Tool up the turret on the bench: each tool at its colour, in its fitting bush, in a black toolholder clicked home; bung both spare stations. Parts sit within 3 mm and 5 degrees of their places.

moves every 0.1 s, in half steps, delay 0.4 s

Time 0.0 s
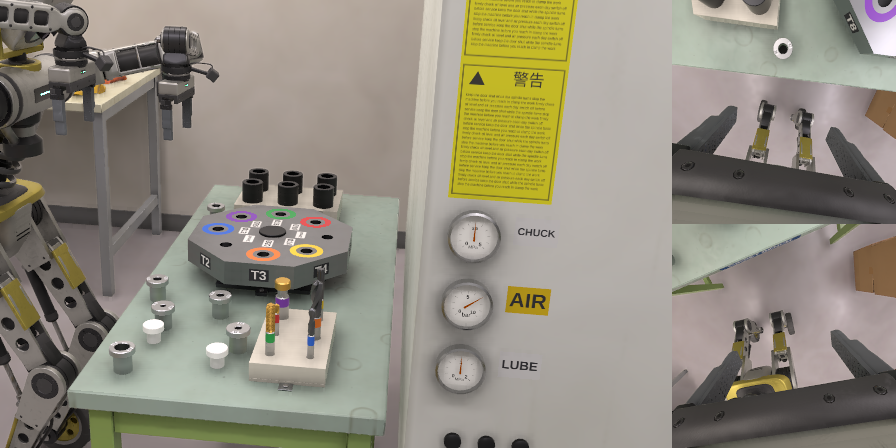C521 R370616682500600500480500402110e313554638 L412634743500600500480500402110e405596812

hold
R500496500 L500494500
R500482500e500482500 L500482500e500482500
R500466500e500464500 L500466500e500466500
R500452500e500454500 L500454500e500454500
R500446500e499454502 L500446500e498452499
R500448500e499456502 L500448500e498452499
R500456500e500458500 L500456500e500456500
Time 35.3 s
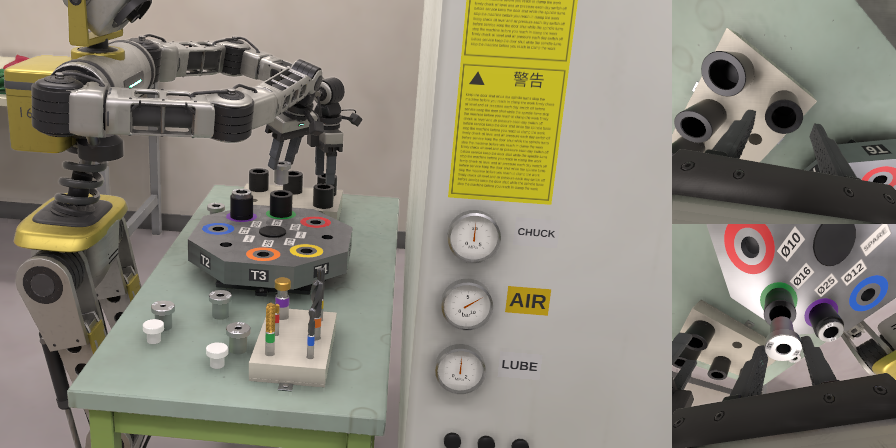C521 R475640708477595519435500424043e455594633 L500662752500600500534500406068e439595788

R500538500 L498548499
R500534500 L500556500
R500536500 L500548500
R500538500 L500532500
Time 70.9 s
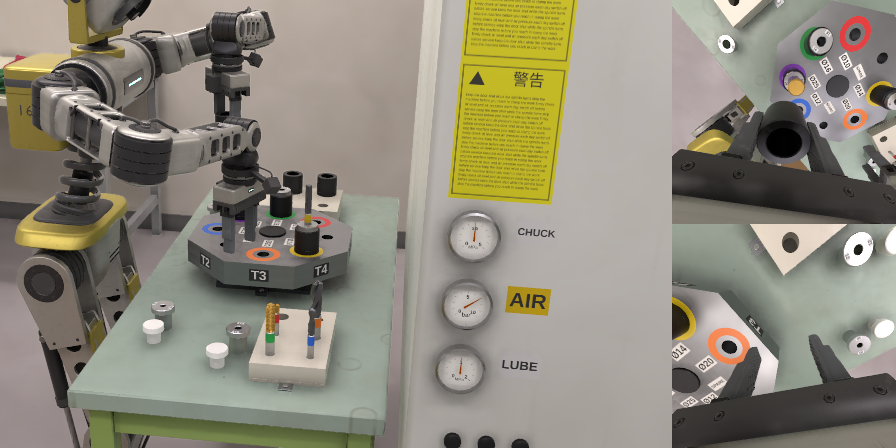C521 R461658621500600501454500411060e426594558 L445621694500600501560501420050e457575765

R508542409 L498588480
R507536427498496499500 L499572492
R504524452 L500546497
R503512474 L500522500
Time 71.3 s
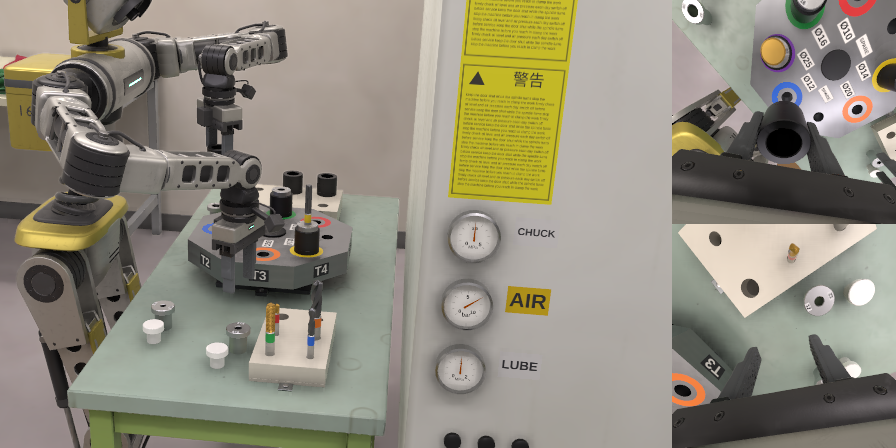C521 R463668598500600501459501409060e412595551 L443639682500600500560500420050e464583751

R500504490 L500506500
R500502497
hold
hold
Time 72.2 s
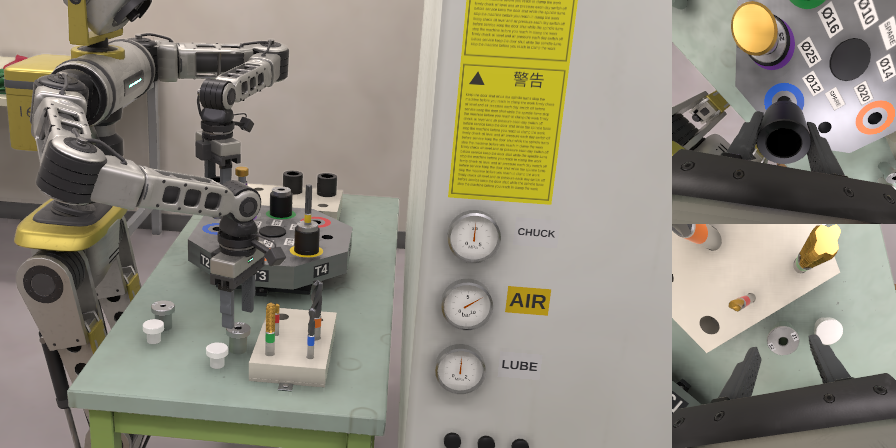C521 R464674587500600500461500408060e407596549 L443651681500600500560500420050e465591749

R499516502 L500530500
R500510500 L500532500
R500506500500500500460 L500534500
R500504500500500500460 L500532500
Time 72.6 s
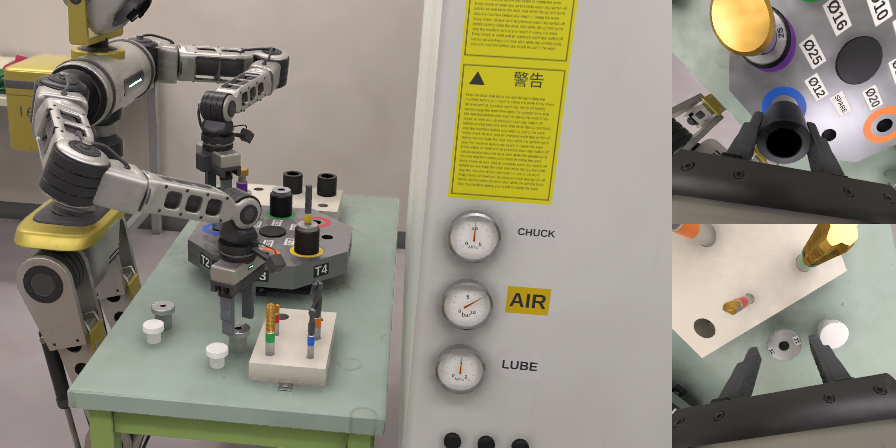C521 R464679587500600500461500408060e408598549 L443658681500600500560500420050e465595749

R500502500500500500460 L497524500
R498502499500500500490 L499522502
R501502498502500501490
R501502498500500503490 L499512502
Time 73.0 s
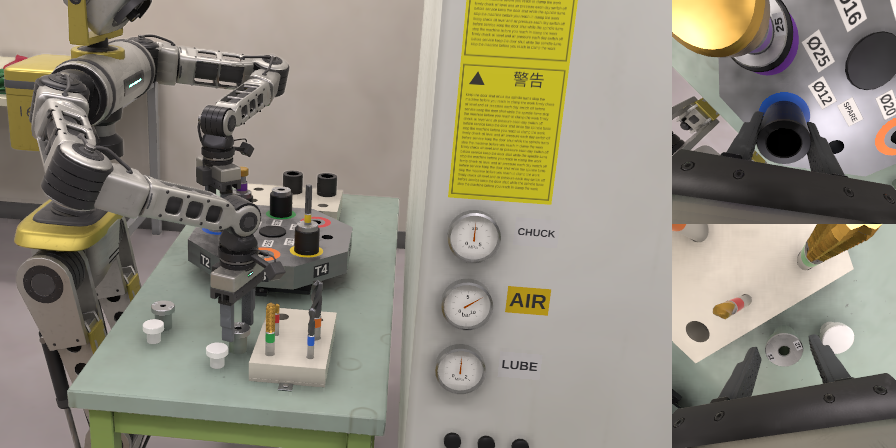C521 R464681587500600500461500408042e409599550 L444666681500600500560500420050e465599748

L499504502
R500502500500500500500 L499496502499500502500
L499488502
hold
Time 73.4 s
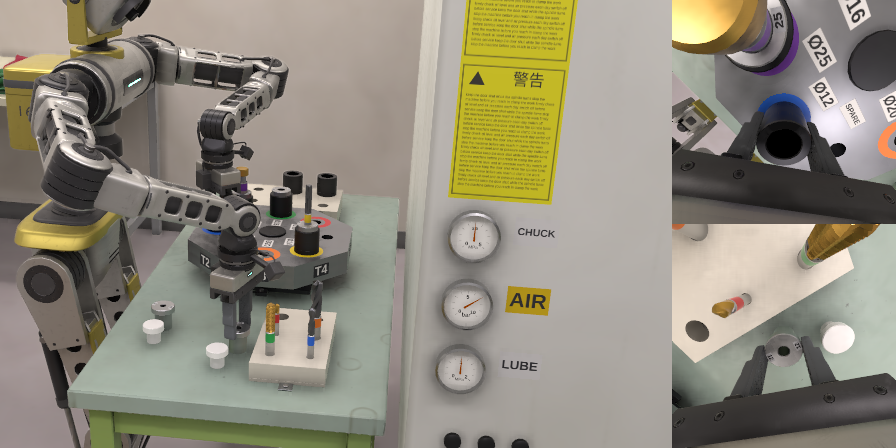C521 R464681587500600500461500408042e409599550 L443666681501600500560500420050e465599748

hold
hold
L500498500500500500518
hold
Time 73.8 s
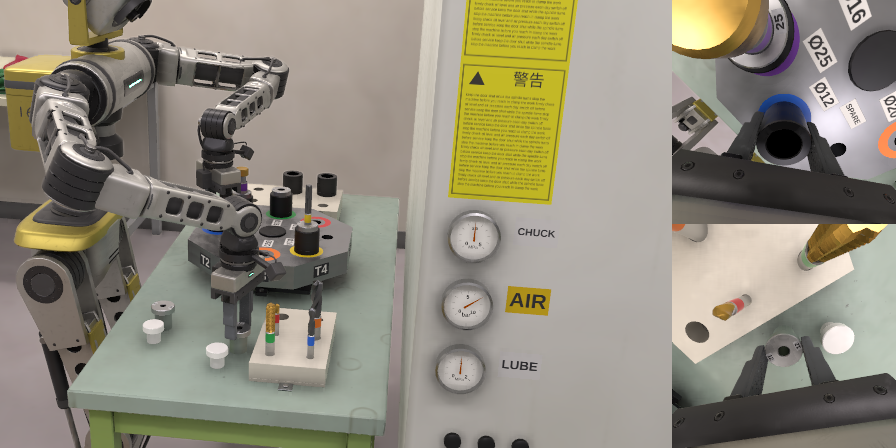C521 R464681587500600500461500408042e409599550 L443665681500600500560500420050e465599749

L500500500
hold
hold
hold
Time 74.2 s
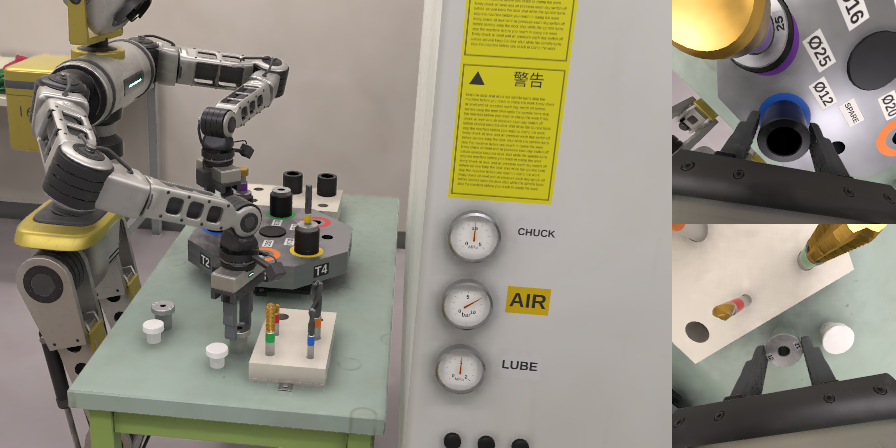C521 R464681587500600500461500408042e409599550 L443665681500600499560500420068e465599749

L500496500
L500476500
L500456500
L500446500
L500448500500500500463
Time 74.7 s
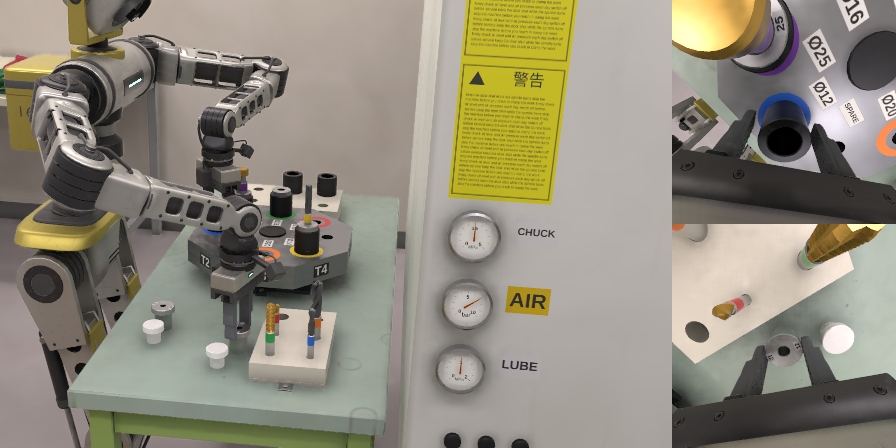C521 R464681587500600500461500408042e409599550 L443665681500600500560500420068e465599749

L500466500
L500486500
L501498498
L501504498
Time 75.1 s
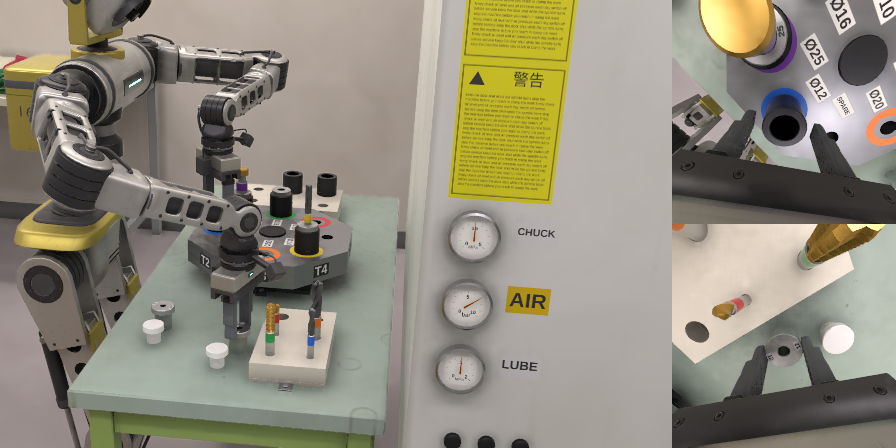C521 R464681587500600500461500408042e409599550 L443656681500600499560499420065e465593750

L500512500
L500518500
L500522500e500506497
L500524500
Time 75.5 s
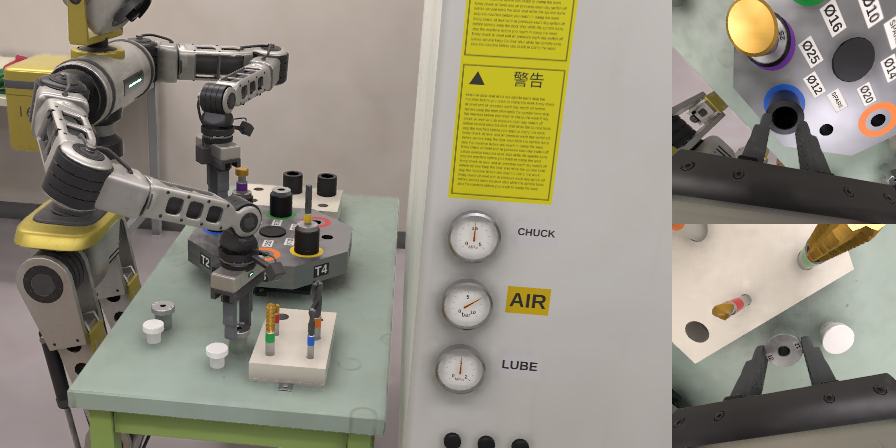C521 R464681587500600500461500408042e409599550 L443653681500600499560500420031e465592750

L500526500
L500534500
L500536500
L500532500
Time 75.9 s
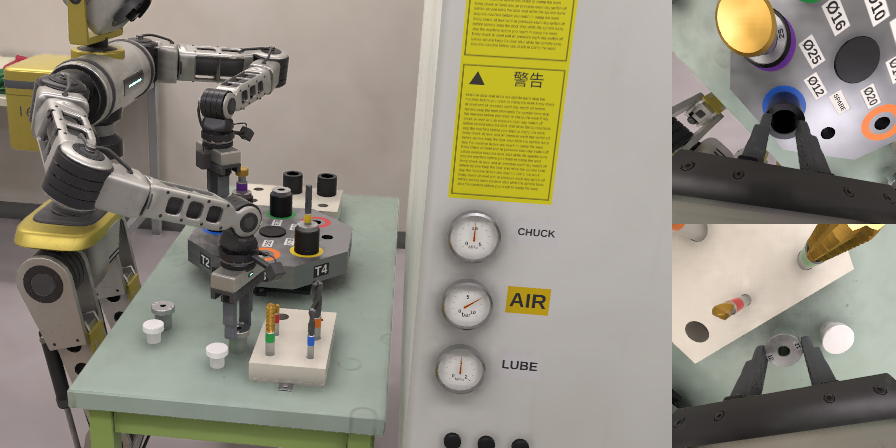C521 R464681587500600500461500408042e409599550 L443657681500600500560500420031e465593749

L500522500
L500508500
L500498500
L500490500500500500537
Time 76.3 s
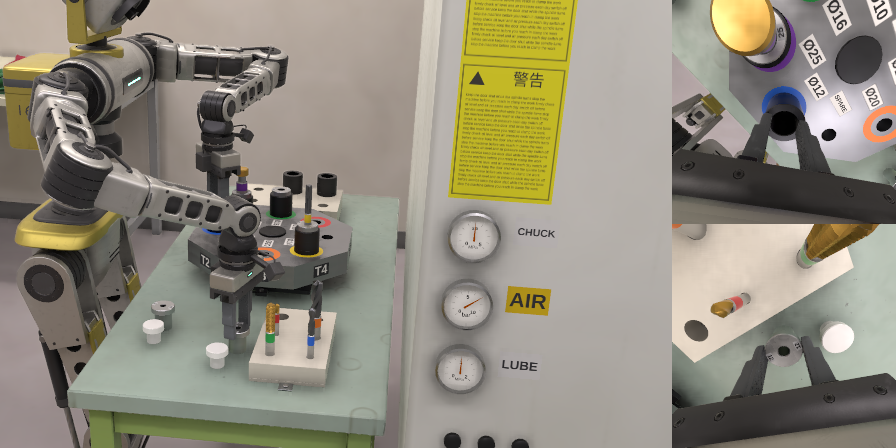C521 R464681587500600500461500408042e409599550 L443657681500600500560500420031e465594749

L500486500
L500488500
L500494500
hold
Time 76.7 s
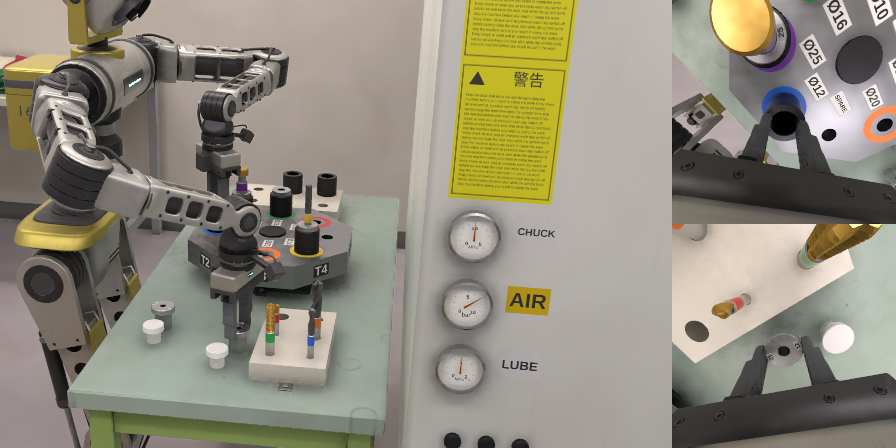C521 R464681587500600500461500408042e409599550 L443656681500600500560500420033e465593749

L501504498
L501510498
L500518500
L500526500
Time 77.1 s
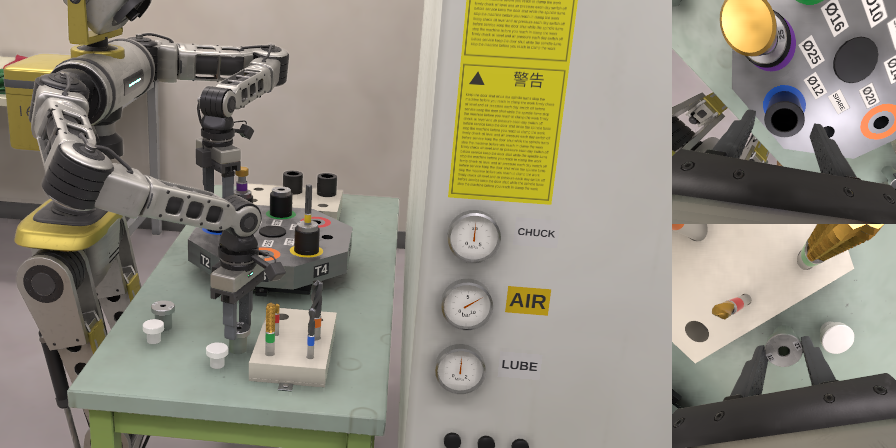C521 R464681587500600500461500408042e409599550 L443654681500600500560500420068e465592749

L500530500
L500530500
L500518500
hold
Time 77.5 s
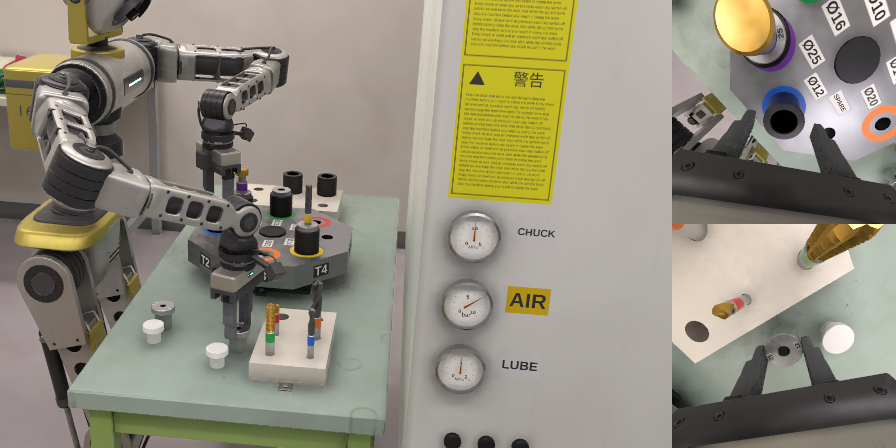C521 R464681587500600500461500408042e409599550 L443657681500600500560500420068e465594749

hold
L500500500500500500460
L500500500500500500460
L500500500500500500460
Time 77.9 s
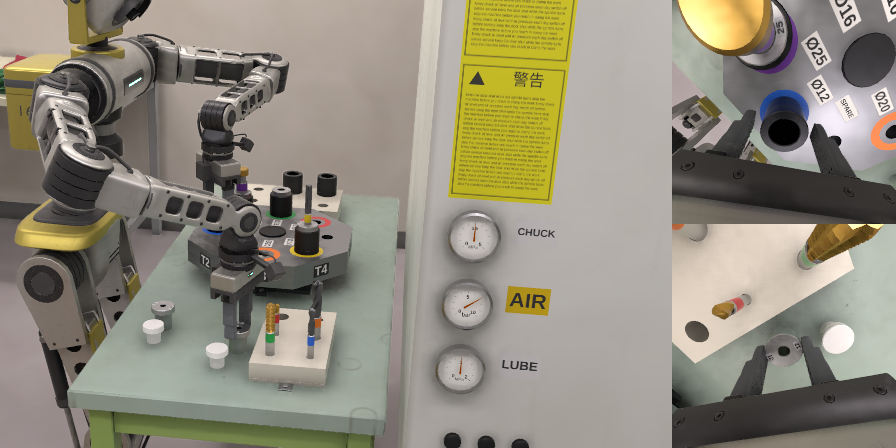C521 R464681587500600500461500408042e409599550 L443662681500600500560500420068e465597749

L500500500500500500490
L500500500500500500490
L500500500500500500490
hold
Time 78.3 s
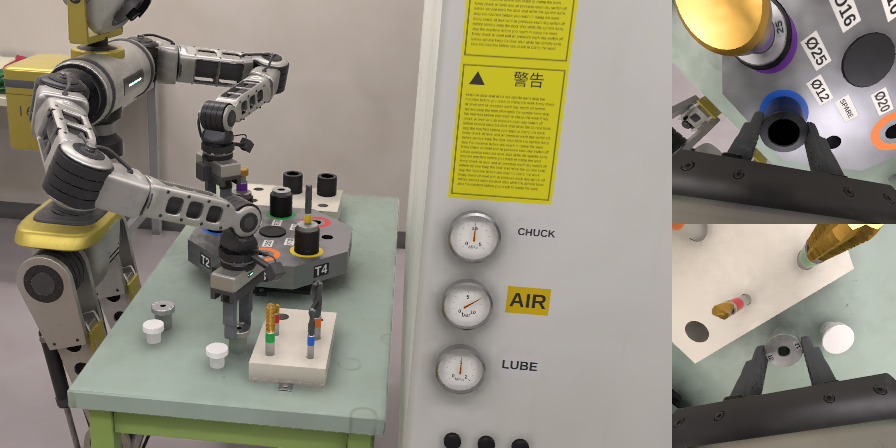C521 R464681587500600500461500408042e409599550 L443662681500600500560500420050e465597749

L500494500
L500488500
hold
L500486500
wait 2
R500488500 L500492500500500500518
R499474504 L500496500
R497456520
R492444539 L499498502
R490440558 L500480500
R487444568 L500456503
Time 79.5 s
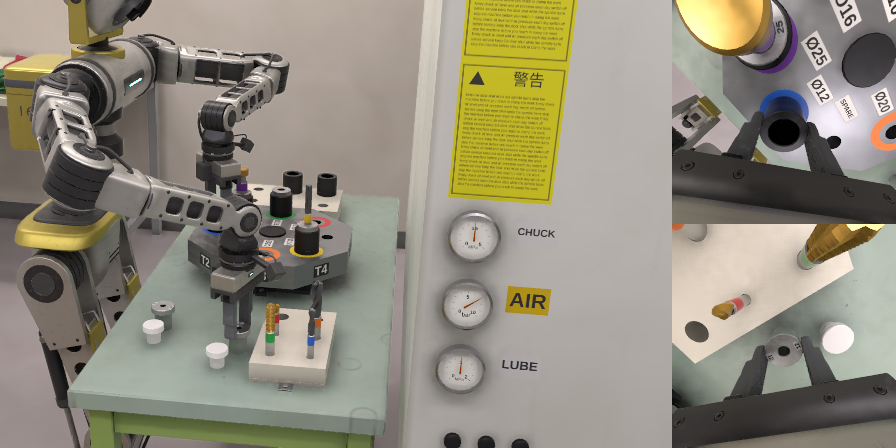C521 R464680587500600500461500408042e408598549 L443661681500600500560500420067e465596749

R484450572e530484511 L504428511
R485454574 L508410522
R483458576 L518414548
R483458576 L527432572e462460587
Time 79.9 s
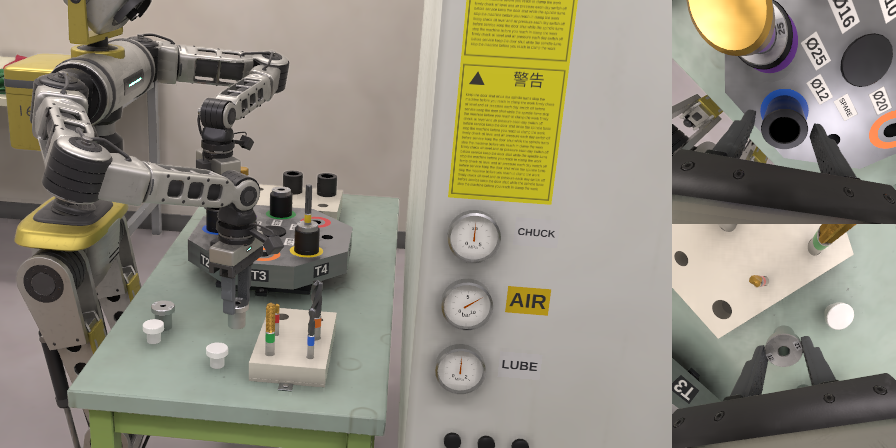C521 R462669596500600500461500408042e411596550 L443658681500600500560500420068e465594749

R483460576 L534456593e444474606
R483462576 L536476603
R482462578 L539492605
R482464578 L539504605
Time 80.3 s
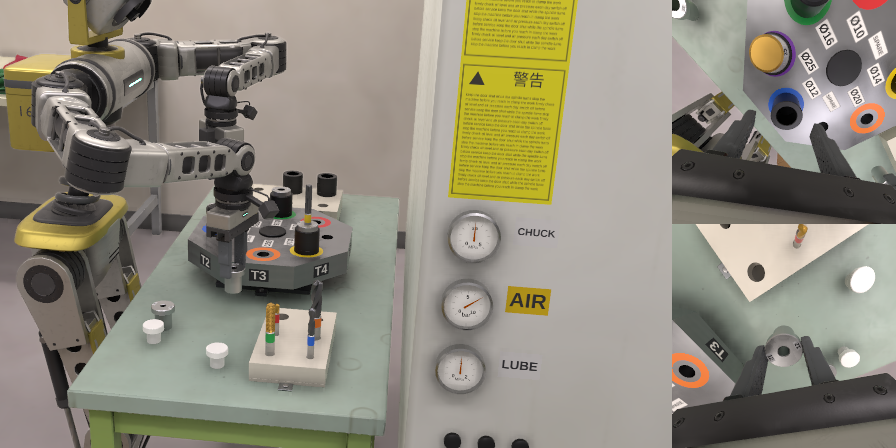C521 R459659612500600500461500408042e419593554 L446641688500600500560500420068e460584761

R484466579 L539514605
R484468579 L539520605
R482468580 L539526605
R482470580 L538530604
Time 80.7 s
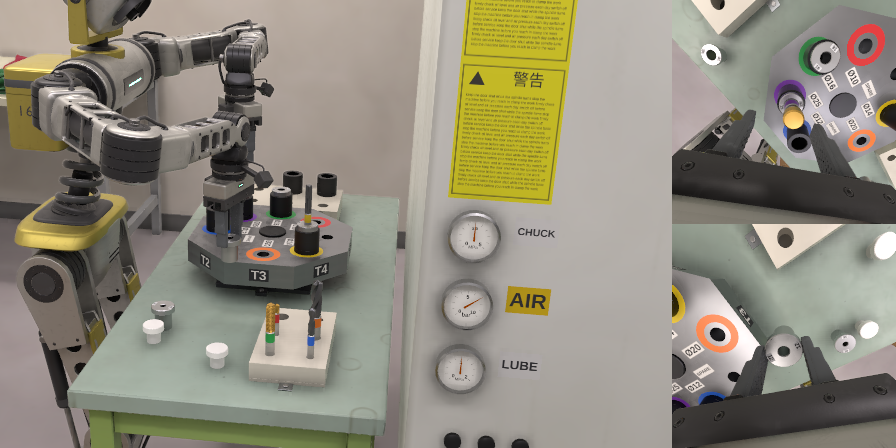C521 R455651629500600500461500408042e431591563 L454636709500600499560500420068e444585784

R484472582 L538534601
R481474582e545482579 L539536599
R481478582e539480579 L539540599
R481480582 L537542598
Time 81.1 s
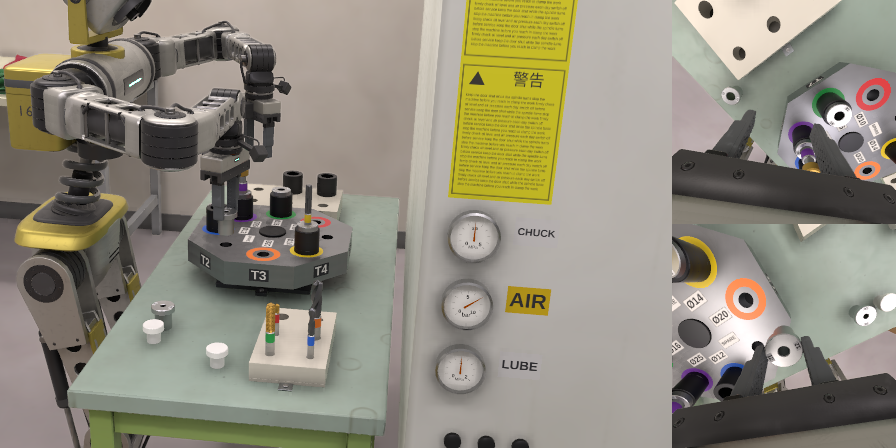C521 R451645646500600500461500408042e443589576 L463641732499600499560500420068e426588796

R484488582 L536546597
R484494579 L534548593
R486502563 L530546582
R489506543 L525538568
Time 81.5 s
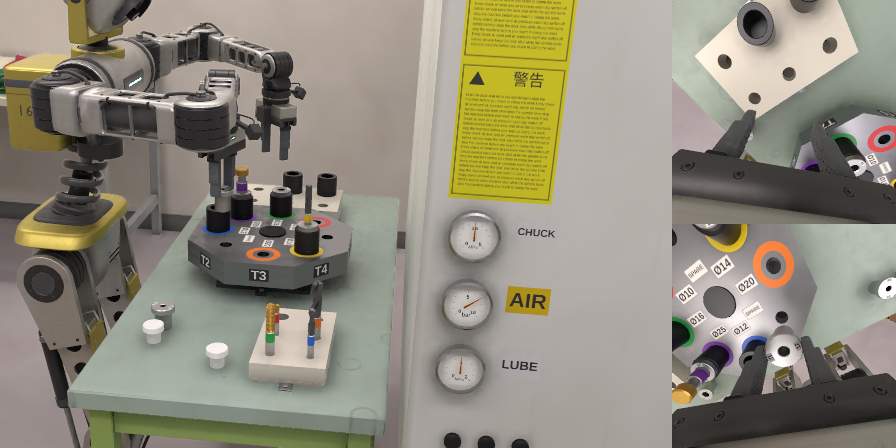C521 R447640663500600500461500408042e452585594 L471649753499600500560500420068e416590800

R495508522 L517526544
R497506510 L510514520
R499502504
L502500501
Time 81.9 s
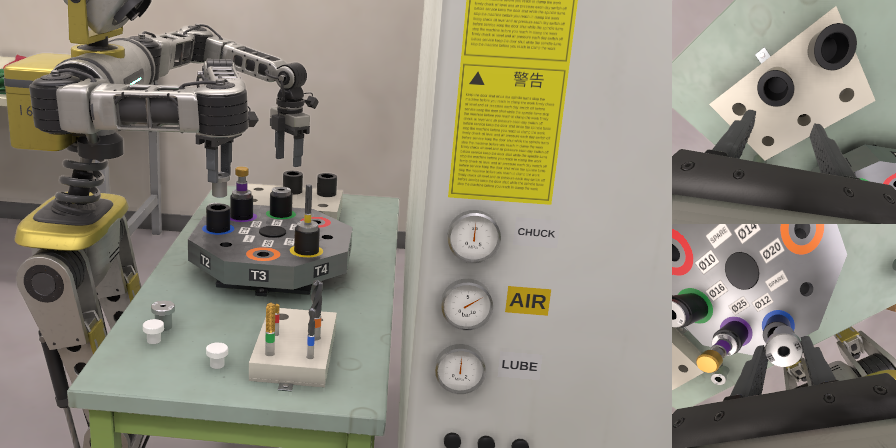C521 R444640678500600500461500408042e455585608 L478659772499600500560500420068e413591801

hold
hold
R498516499 L500514497
R498532499 L498530496
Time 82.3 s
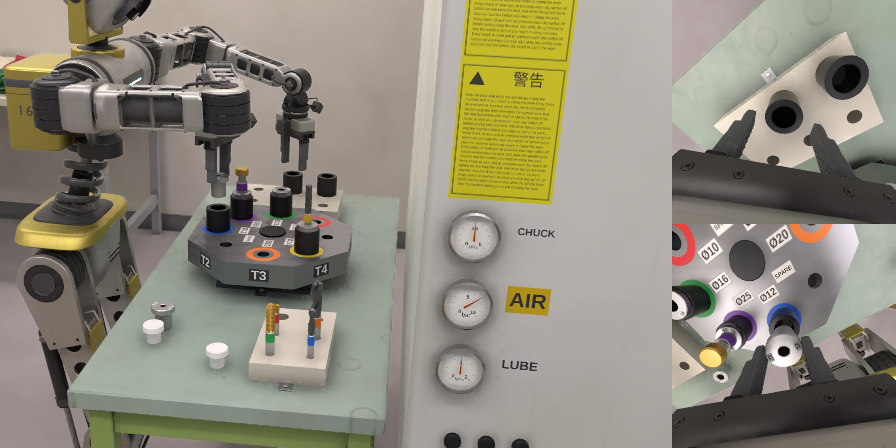C521 R444641681500600500461500408042e456586609 L480662777499600500560500420068e414591801

R498538499 L498548499
R500534500 L500558500
R500534500 L500550500
R500536500 L500532500
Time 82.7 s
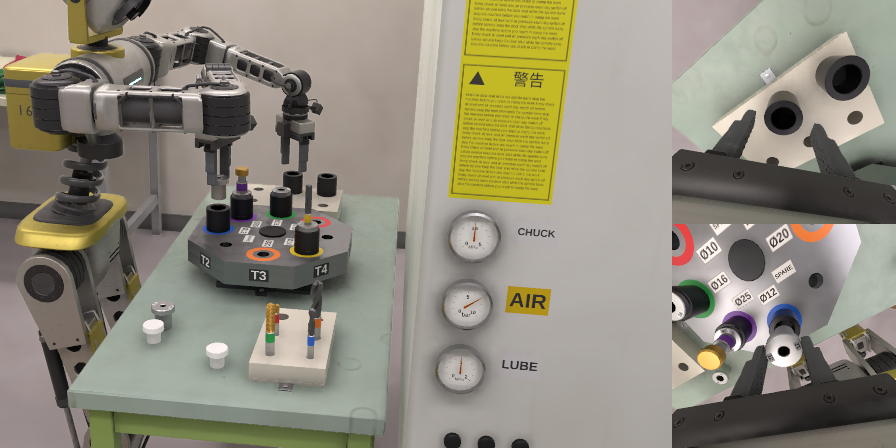C521 R443645681500600500461500408042e456588609 L480665776500600500560500420068e414592801

R500536500 L500516500
R500530500 L500508500
R499516502
hold
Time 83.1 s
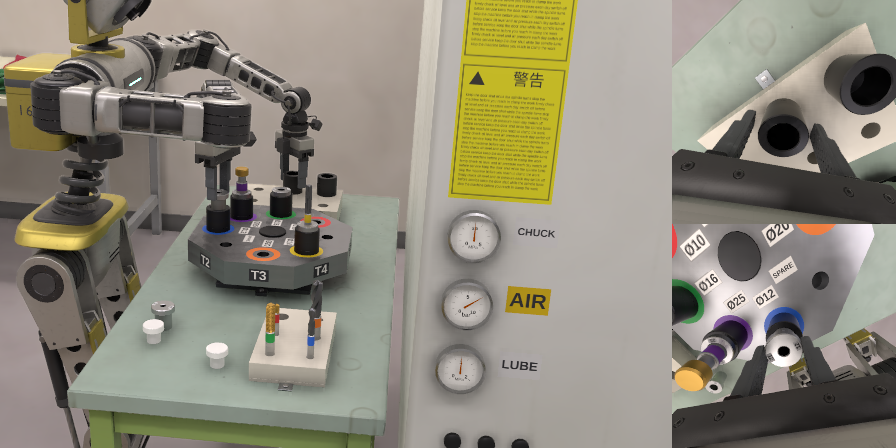C521 R443653681500600500461500408042e456592610 L480675776500600500560500420068e417594800

R498502499
L500500500500500500460
L500500500500500500460
L500500500500500500460
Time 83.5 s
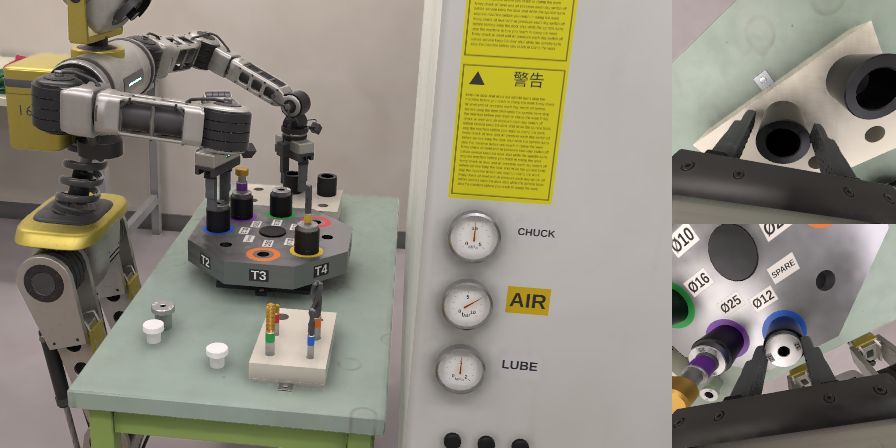C521 R443657681500600500461500408042e456594610 L480676776500600500560500420068e417594800

L500500500500502500490
L500500500500502500490
L498500499500500500490
hold
hold
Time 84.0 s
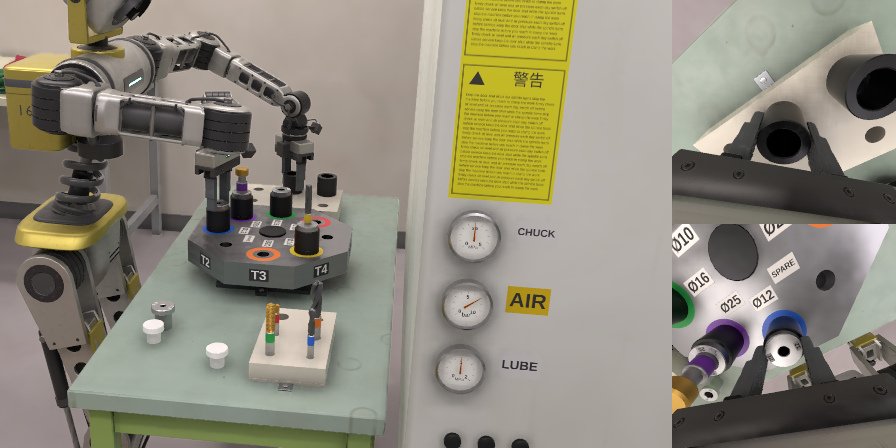C521 R443657681500600500461500408042e456594610 L480676776500600500560500420050e417594800

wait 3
R500502500500500500518 L500480500
L500458500
R498500499 L502430501
R498494499 L501410496
R500478497 L499408472
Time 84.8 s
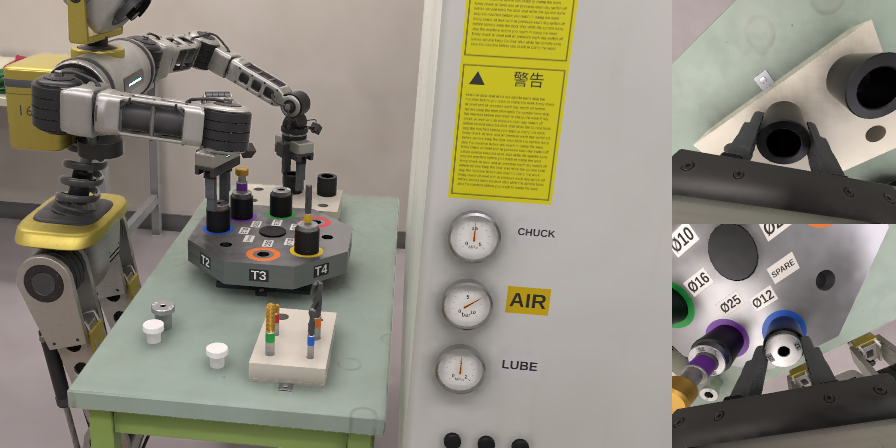C521 R443657681500600500461500408050e456594610 L479675776499600500560500420050e417594800

R502466494 L498418445
R509462469500502500500e498488493 L495428422e519486495
R519464441500502500472e490476439 L495434409
R524474417 L494442401
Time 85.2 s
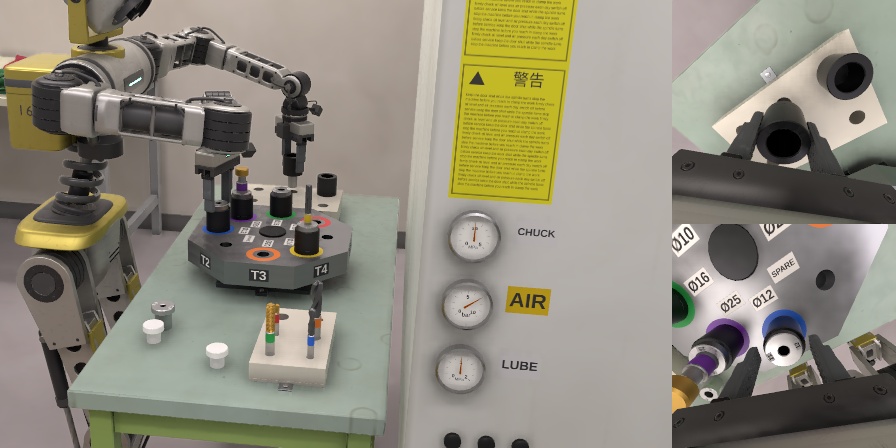C521 R443655681500600500461500408060e456593610 L479659774500600500560500420050e414591801

R532484405500502500500 L492450397
R532492401500504500500 L493454395
R532494401500504500500 L492456394
R531496400500504500500 L491462391
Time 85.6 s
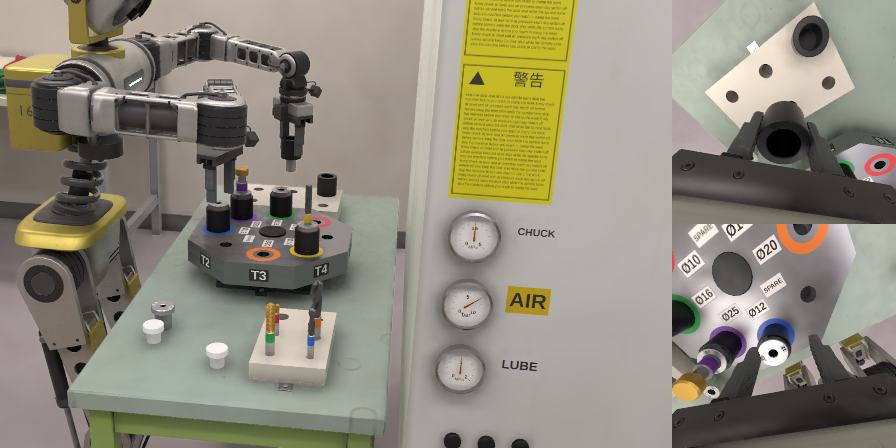C521 R447648670500600500460500408032e453589598 L478646756500600500560500420050e420589799

R531498400500506500500 L491466391e572480450
R532500401498506499500 L491472391
R532502401498504499500 L493476390
R532504401499504502500e437496440 L491480389
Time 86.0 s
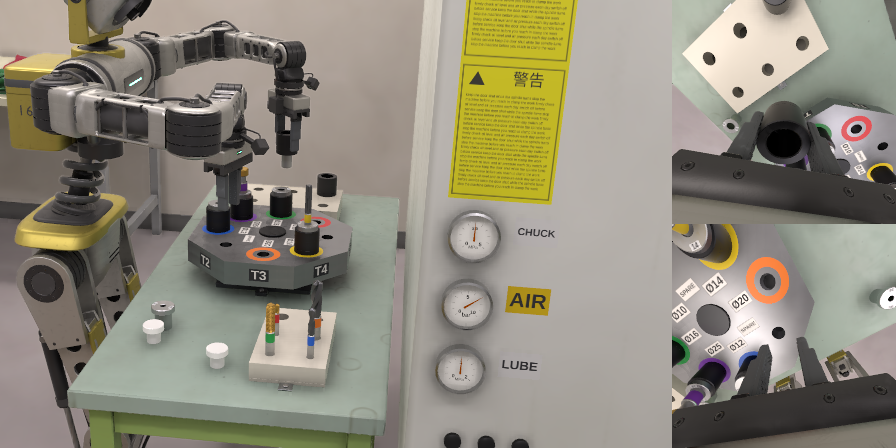C521 R454646648500600501457500409032e443588577 L476637733500600500560500420050e434587791

R532506401499506502500e438496446 L492484387498500499500
R532504401498506499500e442498457 L491492389
R531506400498506499500 L493498390
R532508401 L493506390
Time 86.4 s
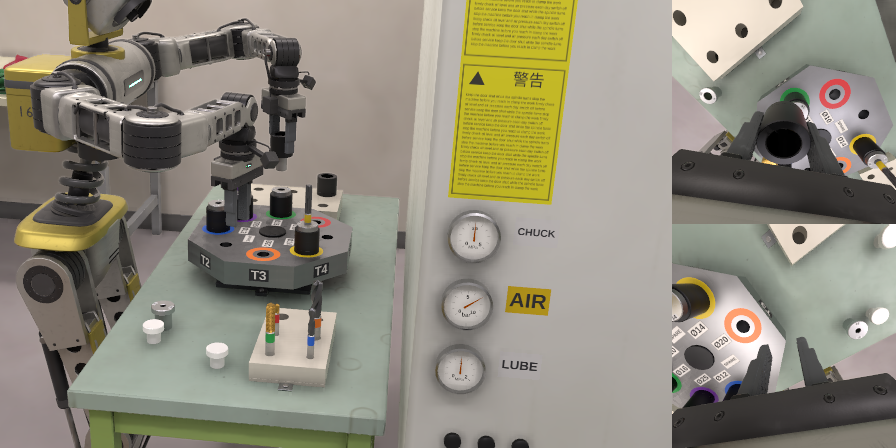C521 R461647627500600501454500411032e430588562 L475633710499600500560501420050e450583777

R532508401500504500500 L491512389
R532510401500504500500 L491522391
R530510401500504500500 L492530394
R531512402498504499500 L492540400
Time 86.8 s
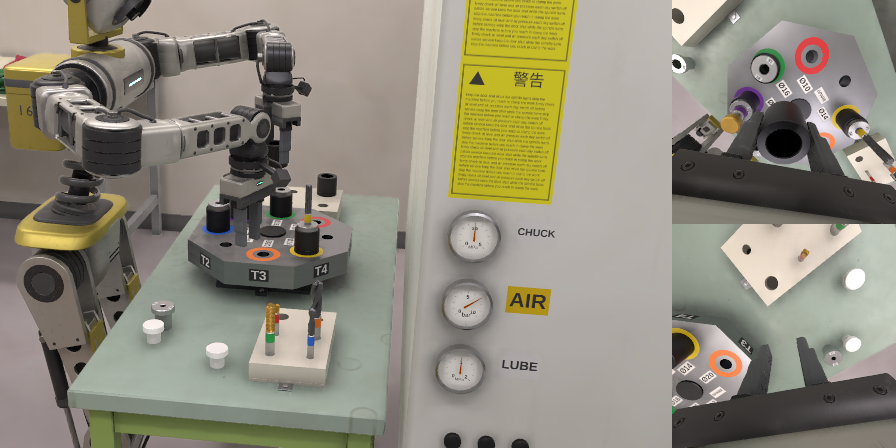C521 R468648606500600500451500413032e418588553 L473633686500600500560500420050e462581757

R532514405498504499500 L493548405
R527514417 L495550419
R521512435 L497544436
R512508459 L498530460
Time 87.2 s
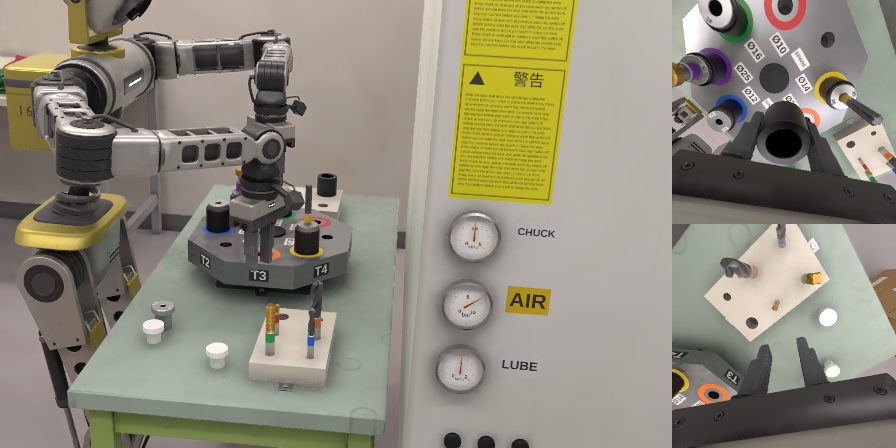C521 R474650584500600501448500415032e411590550 L471640663500600500560500420050e468584735

R506504479 L499516482
R503502492 L501504496
hold
hold
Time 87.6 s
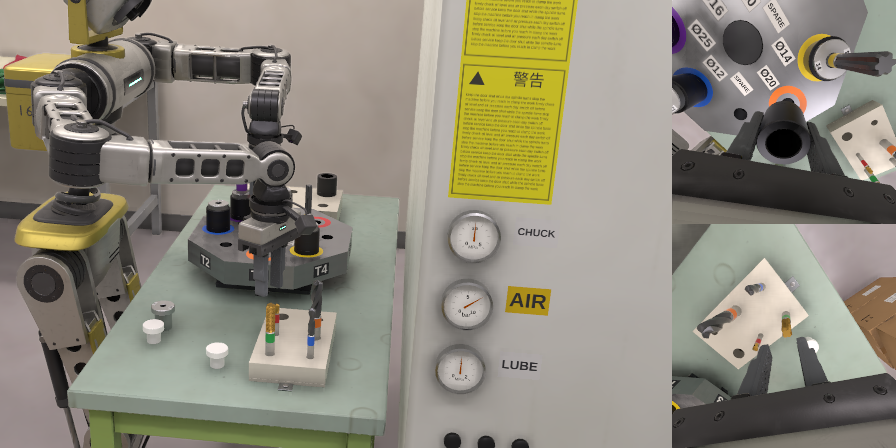C521 R479653570500600501447500415032e410591550 L470650649500600500560500420050e467590721

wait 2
R499508502 L502514501
R498520503 L502530501
R498536503e506504502 L500534500
R500546503 L500528500
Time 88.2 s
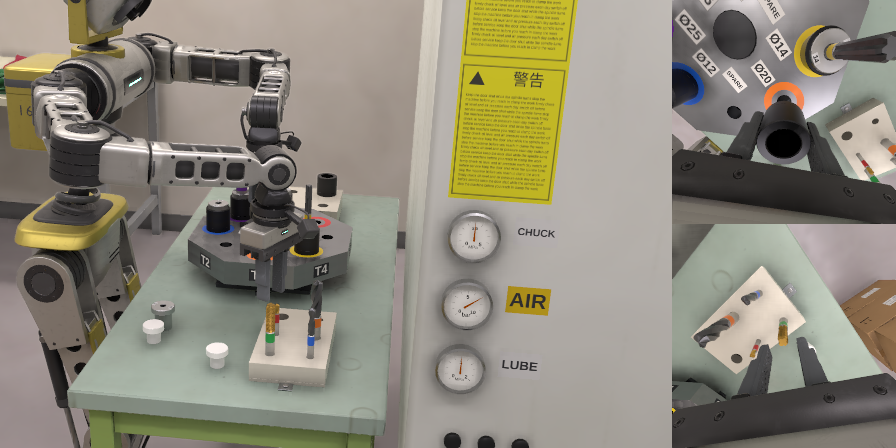C521 R479653569500600500447500415032e410591550 L470651648500600500560500420050e467590720

R500548500 L500532500
R499546502 L500538500
R500534500 L500538500
R500520500 L498534499
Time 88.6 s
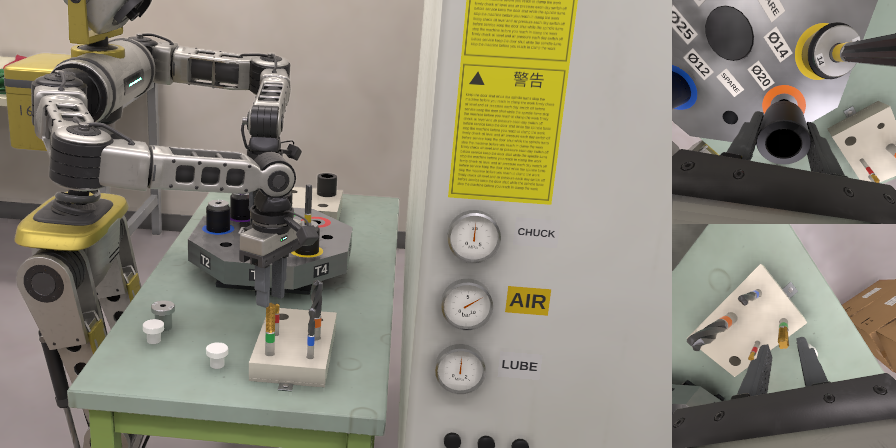C521 R479659569500600500447500415032e411592550 L470657648500600500560500420050e467594720

R500512500 L498528499
L497528500
R501504498 L497532500
hold
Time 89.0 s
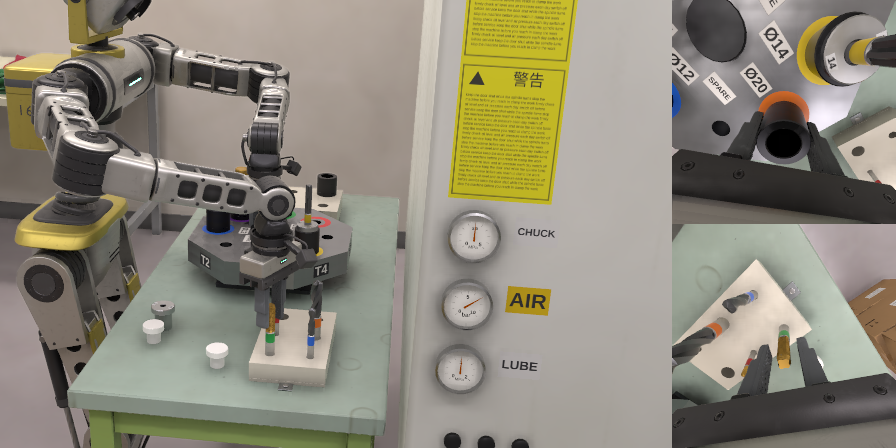C521 R479667569500600500447500415032e412594551 L470666648500600500560500420050e467598719

R501502498500500500468
hold
R501502498
hold
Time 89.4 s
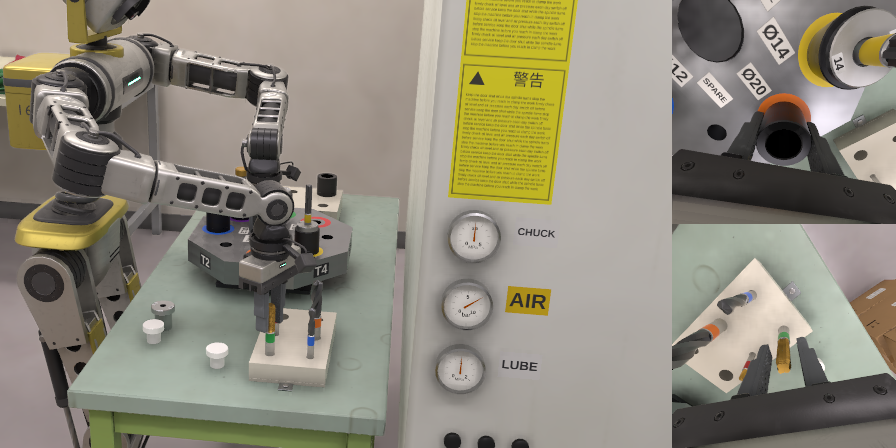C521 R479668570500600500447500415032e412595551 L470666648501600500560500420050e466599719

L497522500
L497510500
L497500500
L498492499
L498488499
